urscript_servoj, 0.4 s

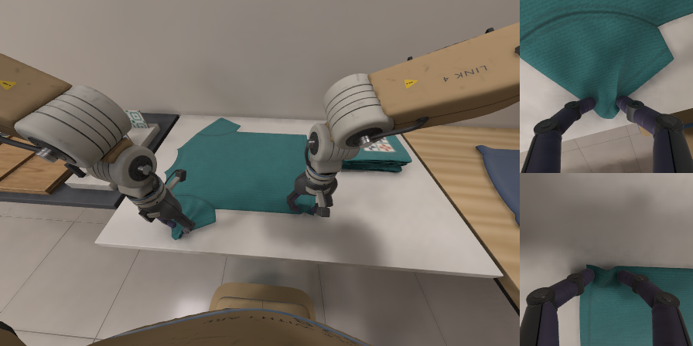R joints 121 4 -119 106 -57 19 100, 356 -100 17, 0 0 -100, -1 100 0, 27, tips 0 -23 146, 0 21 146. L joints 128 29 -126 139 -57 6 -93, 278 230 17, 0 0 -100, -26 -96 0, 25, tips 0 21 146, 0 -21 146. Torso joints 380. Base. Head 5 49. Camera 111 7 445, 65 5 -76, 8 -100 0
servoj([2.1087, 0.0770, -2.0839, 1.8584, -0.9931, 0.3241, 1.7483]) # right
rq_move(200) # right
set_thumb([0.000, -0.023, 0.146]) # right
set_index([0.000, 0.021, 0.146]) # right
servoj([2.2288, 0.5112, -2.1955, 2.4327, -0.9924, 0.1132, -1.6150]) # left
rq_move(205) # left
set_thumb([0.000, 0.021, 0.146]) # left
set_index([0.000, -0.021, 0.146]) # left
set_torso([0.380])
set_base([0.000, 0.000, 0.0000])
set_head([0.0814, 0.8616])

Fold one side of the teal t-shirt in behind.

servoj([2.1023, 0.0611, -2.0779, 1.8432, -0.9937, 0.3265, 1.7534]) # right
rq_move(223) # right
set_thumb([0.000, -0.017, 0.146]) # right
set_index([0.000, 0.015, 0.147]) # right
servoj([2.2260, 0.5089, -2.1972, 2.4325, -0.9932, 0.1100, -1.6143]) # left
rq_move(233) # left
set_thumb([0.000, 0.013, 0.146]) # left
set_index([0.000, -0.013, 0.146]) # left
set_base([0.000, 0.000, 0.0001])
